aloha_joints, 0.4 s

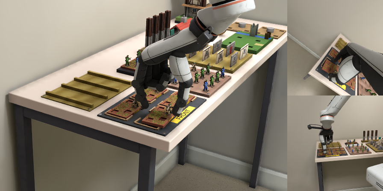R joints -35 21 114 -67 36 84, 587 267 42, -1 -1 -100, 98 -21 -1, 36, tips 21 26 176, 21 106 178, 9 62 105, -14 57 94, -30 56 84. Torso joints 464. Camera 427 1264 501, 18 -90 -40, -98 -22 5
[-0.607, 0.365, 1.994, -1.163, 0.634, 1.469, 0.26, 0.021, 0.026, 0.176, 0.021, 0.106, 0.178, 0.009, 0.062, 0.105, -0.014, 0.057, 0.094, -0.030, 0.056, 0.084, 0.464]

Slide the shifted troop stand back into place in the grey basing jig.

[-0.605, 0.398, 2.006, -1.229, 0.601, 1.564, 0.26, 0.021, 0.027, 0.176, 0.021, 0.106, 0.178, 0.009, 0.062, 0.105, -0.014, 0.057, 0.093, -0.030, 0.056, 0.084, 0.464]
